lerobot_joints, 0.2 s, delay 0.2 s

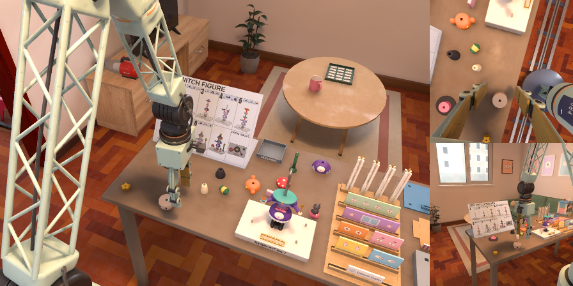R joints 6 22 138 -4 19 82, 514 -58 99, 0 -3 -100, -99 -12 0, 82. Torso joints 13. Camera -125 -415 956, 70 27 -66, 38 -92 3
{"j1.pos": 5.8, "j2.pos": 22.2, "j3.pos": 138.3, "j4.pos": -4.4, "j5.pos": 19.3, "j6.pos": 81.5, "grip.pos": 46, "t1.pos": 13.0}

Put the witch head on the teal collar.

{"j1.pos": 0.5, "j2.pos": 24.0, "j3.pos": 140.3, "j4.pos": -0.3, "j5.pos": 15.8, "j6.pos": 81.7, "grip.pos": 46, "t1.pos": 13.1}
